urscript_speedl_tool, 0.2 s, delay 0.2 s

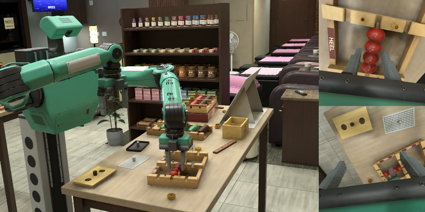R -185 337 1354, 0 100 0, 58 0 81, 110. L 35 557 1293, 0 100 0, 96 0 -27, 41. Base. Camera 608, -1 24 97, 100 5 0

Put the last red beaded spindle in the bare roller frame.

speedl(in_tool([0.001, 0.002, -0.001, 0.00, 0.00, 0.00]), a=5) # right
rq_move(0) # right
speedl(in_tool([0.174, -0.125, -0.049, -0.01, 0.01, 0.07]), a=5) # left
rq_move(159) # left
set_base([0.000, 0.000, 0.00])
